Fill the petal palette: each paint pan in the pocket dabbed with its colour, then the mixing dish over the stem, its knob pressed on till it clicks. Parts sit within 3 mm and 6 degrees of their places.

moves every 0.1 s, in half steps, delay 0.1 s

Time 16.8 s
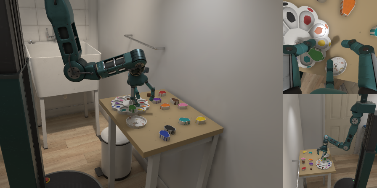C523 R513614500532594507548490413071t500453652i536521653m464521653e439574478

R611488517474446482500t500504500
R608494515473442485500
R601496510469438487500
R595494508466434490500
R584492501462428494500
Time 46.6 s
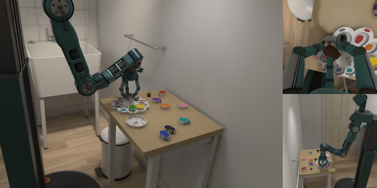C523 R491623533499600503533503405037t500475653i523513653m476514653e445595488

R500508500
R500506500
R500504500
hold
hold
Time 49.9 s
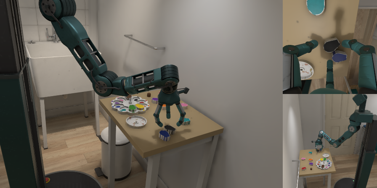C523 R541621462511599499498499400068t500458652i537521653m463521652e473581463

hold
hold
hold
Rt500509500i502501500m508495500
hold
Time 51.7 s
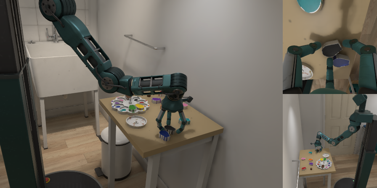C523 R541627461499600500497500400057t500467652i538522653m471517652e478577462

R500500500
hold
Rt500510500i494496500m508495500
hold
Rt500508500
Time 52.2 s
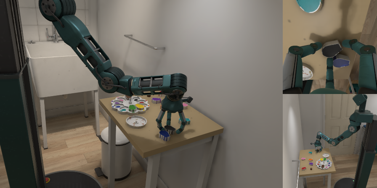C523 R541628461500600500497500400050t500471653i536521653m474515653e478577462

Rm504498500
Rt500504499i496497499m506497499
Rt500506499i494496499m508495498
Rt500507498i492495498m510494497
Rt500508498i490494498m512493496
Rt500509497i489494497m513493495
R500500500t500510496i488493496m514492493
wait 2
R502478502500498486500
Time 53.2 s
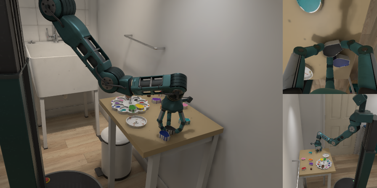C523 R541627461500600500497500400042t500476653i533519653m478512653e478577462

R505456507497494472500
R519438517492484457500
R538432530489472449500
R561444544486458456500
R577464555483448471500
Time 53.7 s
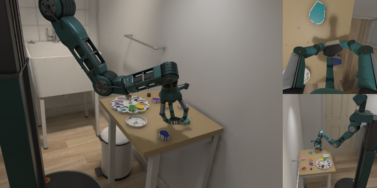C523 R546615464529596497508494400042t500476653i533519652m478512653e472582465

R584478560479442483500
R582484561476436492500
R572488560475432494500
R561492558471428497500
R546498555467426498500
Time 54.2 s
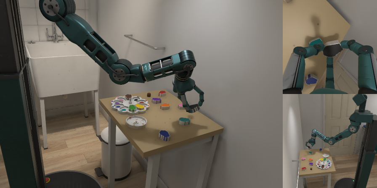C523 R568609480545589501556472422042t500476653i533519652m478512653e488569472

R534498553467424498500
R519500549467424500500
R508498545465422500500
R499500543465422500500
R493500542467422500500
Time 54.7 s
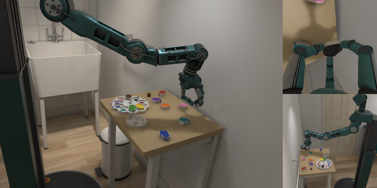C523 R576609494544590505590457488042t500476653i533519652m478512653e500550484

R487500539468422502500
R480502538468422504500
R474504537468422504500
R466504537470422503500
R460502536472422501500
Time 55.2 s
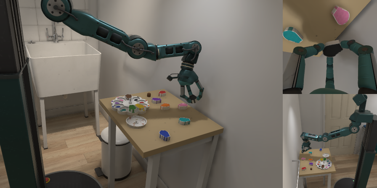C523 R571609504537592508571466562042t500476653i533519652m478512653e498551495

R451502533473420499500
R443502533475420498500
R437502532475422496500
R432500530477422494500
R428500531479422494500
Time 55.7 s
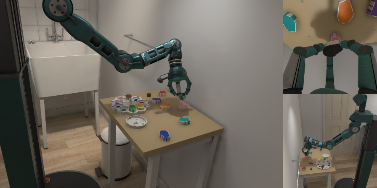C523 R558610514532594510509487599042t500476653i533519652m478512653e482571501

R424500530481422493500
R420500529480424491500
R416498529480426489500
R416500529482426489500
R413504528482426489500
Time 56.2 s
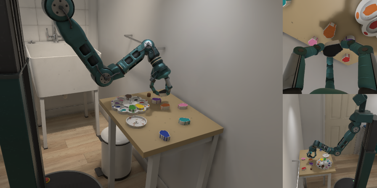C523 R537610522531594514441507581042t500476653i533519652m478512653e459588498

R413508526482426491500
R415512527479428498500
R419514527477432506500
R427518525473438519500
R439520521471446530500
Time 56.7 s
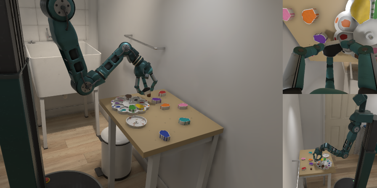C523 R514612529524596515405520524042t500476653i533519652m478512653e439596490

R458522518475460531500
R475524510484474525500
R489518504492488514500
R496510499
hold
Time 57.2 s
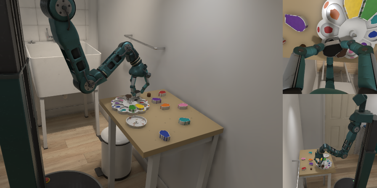C523 R503618532500600501401500490042t500476653i533519652m478512653e442595493

hold
hold
R500502500
R500506500
R500510500
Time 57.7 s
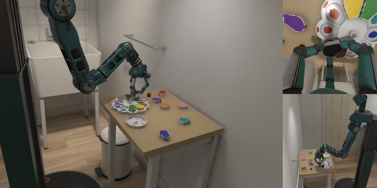C523 R503618532500600501401500490042t500476653i533519652m478512653e442595493

R500512500
R500512500
R500512500
R500512500
R500510500502500500500
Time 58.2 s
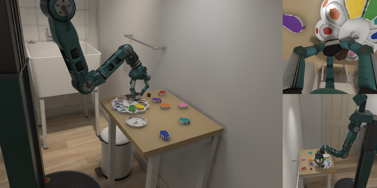C523 R503622532500600501401500490042t500476653i533519652m478512653e441595492

R500508500
R500506500
R500508500
R500508500
R500506500
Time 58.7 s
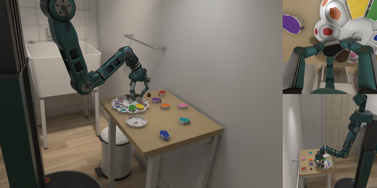C523 R503624532500600502401500490042t500476653i533519652m478512653e440596491

R500504500
hold
hold
Rt500501500i499499500m501499500
Ri499500500m501500500
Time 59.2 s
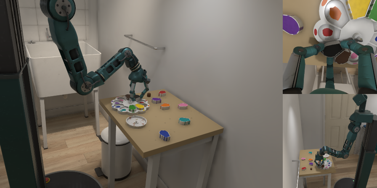C523 R503625532500600502401501490042t500476653i533519652m478512653e439596491

R500498500t500500499i499500500m501500500
R500494500t500500499i500500499m500500499
R500488500t500499500i501501500m499500500
R502478502502502498500t500498500i502501500m498501499
R514464510508504486500t500496500i503502500m497502500
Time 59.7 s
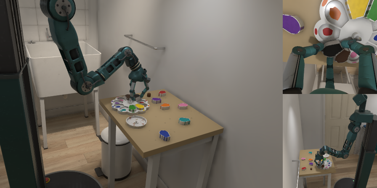C523 R503623532501600502400501490046t500474653i535520652m476514653e440596491

R530454521516508475500t500487499i508504500m490506499
R549456534524512465500t500485500i510506500m488507500
R563464546530516462500i507504500
R577478553524518473500t500495500i502501500
R584490560514518487500i498499500
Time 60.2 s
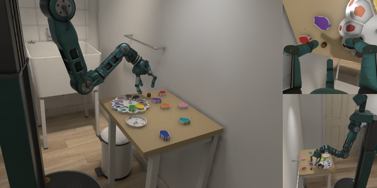C523 R515613541527594519404527503072t500458653i544526653m465520653e440596492

R588500563505518505500i497498500
R584510562495518519500i496498500
R572518550486514527500i496498500
R555526537481512532500i496497500
R539528526481508530500i496498500
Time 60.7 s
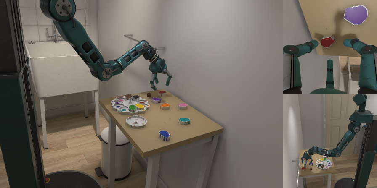C523 R536615556518598512403516517070t500458653i540523653m464521653e459584509

R528526519482506526500
R517526513487504519500
R509522506494502509500
R502516502
R500508500500500500500
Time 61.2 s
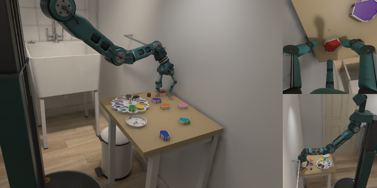C523 R542622560501600500402501521068t500458653i537521653m464521653e474567521

hold
hold
hold
R498510498
R495520497500500502500
R496524499
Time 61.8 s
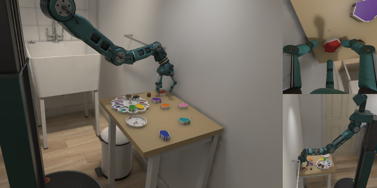C523 R542623560501600500402501521068t500458653i537521653m464521653e474567520

R500520500
R500510500
hold
hold
R500500500t500518500i495497500m516491500
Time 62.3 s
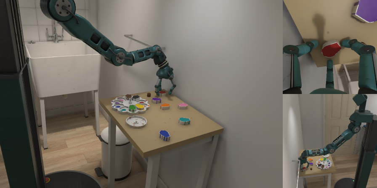C523 R541627560500600500402500521068t500458653i537521653m464521653e474567520

hold
hold
hold
Rt500505499i498499499m506496498
Rt500507498i496498499m509495496
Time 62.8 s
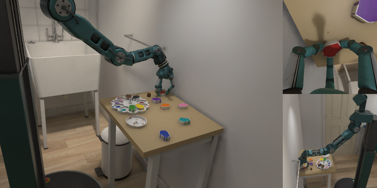C523 R541627560500600500402500521045t500474653i533519653m476514654e474567520

Rt500509498i495497499m512493495
Rt500511497i493496499m514492494
Rt500512496i492496498m515491493
Rt500513495i491495498m517490492
hold
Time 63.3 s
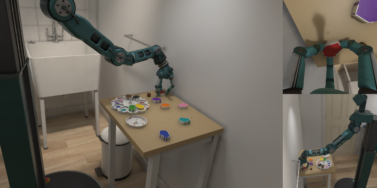C523 R541627560500600500402500521043t500475653i533519653m478513653e474567520

hold
R497480496502502498500
R493458493505504493500
R485444484511506484500
R475442474518508474500
